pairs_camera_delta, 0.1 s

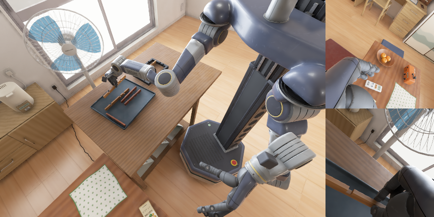R -307 -149 1023, 5 57 82, -81 -46 37, 0, tips 15 35 124, 16 54 126, 6 44 67, -10 41 59, -21 40 54. L 114 223 458, -80 9 60, 10 -96 28, 96, tips 15 12 123, 21 -106 124, 4 -106 125, -13 -107 122, -28 -104 102. Base. Camera 815, -5 -57 -82

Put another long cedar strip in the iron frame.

R: position x=+13 y=-7 z=+4 rotation rx=+0.6 ry=+5.8 rz=+8.3 thumb thumb_x=+1 thumb_y=+7 thumb_z=-2 index index_x=+1 index_y=-8 index_z=-2 middle middle_x=+0 middle_y=+0 middle_z=+0 ring ring_x=+0 ring_y=+0 ring_z=+0 little little_x=+1 little_y=+0 little_z=+0 | L: position x=+0 y=+0 z=+0 rotation rx=+0.0 ry=+0.0 rz=+0.0 | base forward=+0 left=+0 turn_left=+0.0
